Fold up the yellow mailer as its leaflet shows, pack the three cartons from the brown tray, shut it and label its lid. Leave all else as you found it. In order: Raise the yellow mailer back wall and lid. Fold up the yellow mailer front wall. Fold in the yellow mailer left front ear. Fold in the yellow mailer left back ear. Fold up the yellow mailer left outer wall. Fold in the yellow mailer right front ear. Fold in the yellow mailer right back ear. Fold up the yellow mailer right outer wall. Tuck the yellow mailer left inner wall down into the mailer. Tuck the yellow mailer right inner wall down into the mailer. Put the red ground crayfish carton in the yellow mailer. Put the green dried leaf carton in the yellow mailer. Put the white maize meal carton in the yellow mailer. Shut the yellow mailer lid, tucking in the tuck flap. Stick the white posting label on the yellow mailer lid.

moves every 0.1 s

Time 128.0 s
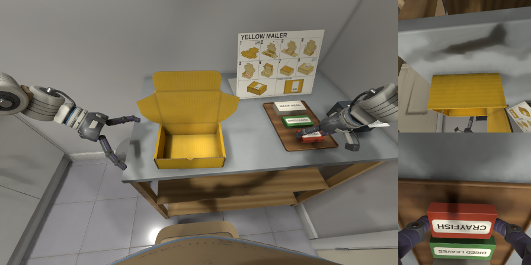C552 R604610336497594534400500492074t500451646i500542647e636528270 L447603325570571501499500600126t500593633i500407634e375532275 E495552

R499474499
R499476499
R499480499
R500488499
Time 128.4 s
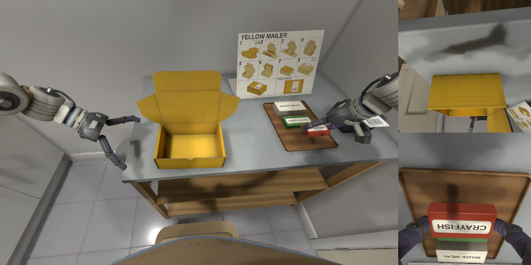C552 R604601336497594534400500492074t500451646i500542647e636526269 L447603325570571501499500600126t500593633i500407634e375532275 E495552

hold
hold
hold
R484494497
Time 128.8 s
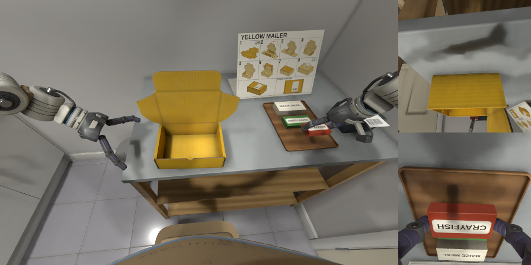C552 R604601336497594534400500492074t500451646i500542647e636526269 L447603325570571501499500600126t500593633i500407634e375532275 E495552

R466490494500501500500
R447485492500502500500e478478529
R434482490500503500500e466472539
R426480488500503500500e454466543
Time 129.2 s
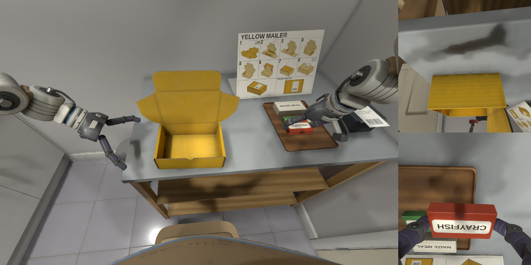C552 R580595333499594534400500495074t500451646i500542647e627518280 L447603325570571501499500600126t500593633i500407634e375532275 E495552

R423480488e442461541
R425484490500502501500e434466537
R424489492500502501500e428475533
R423494494e425483527
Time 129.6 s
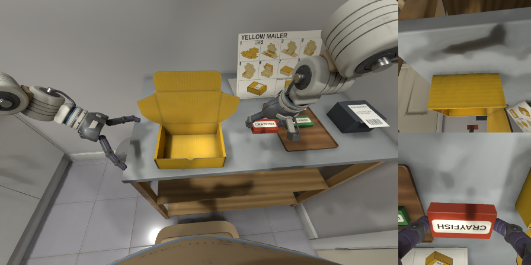C552 R549589330500594535400501498074t500451646i500542647e601503296 L447604325570571501499500600126t500593633i500407634e375531275 E495552

R422498495499500501500e421485517
R423498496e423491509
R425499497e426500503
R426502499e429508499
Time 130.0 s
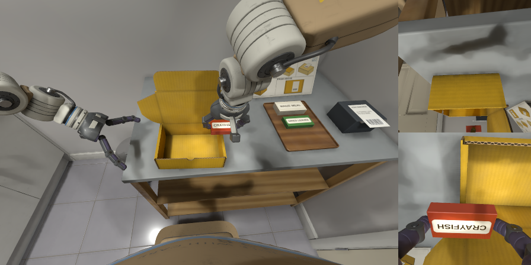C552 R516589330500594534400501498074t500451646i500542647e568499301 L447603325571571501499500600126t500593633i500407634e375532275 E495552

R430509503e433515495
R445524506e445528498
R463539507e461539503
R482544505
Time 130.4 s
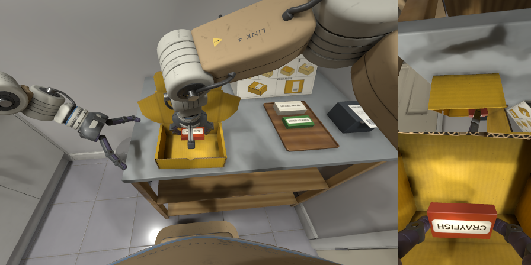C552 R495602332500594533400500498074t500451646i500542647e544510300 L448603325571571501499500600126t500593633i500407634e376531275 E495552

R496537502
R502526500
R503515500
R502509500
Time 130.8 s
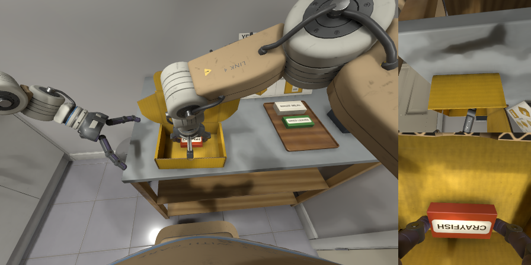C552 R494612332499594534400500498074t500451646i500542647e541519302 L448603325571571501499500600126t500593633i500407634e375531275 E495552

R502505500
hold
hold
hold
